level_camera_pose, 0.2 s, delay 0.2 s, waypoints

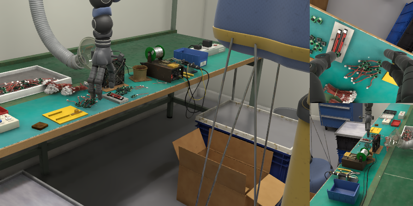R -184 508 1386, 1 100 1, -34 1 -94, 108, tips 0 -70 177, 15 61 178, -15 61 178. Camera 574, 2 37 93, 100 -4 0
R454627596501600501466501406108t500500500i500500500m500500500

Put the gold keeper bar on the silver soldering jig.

R451627592501600501482501402090t500508500i500488500m500488500
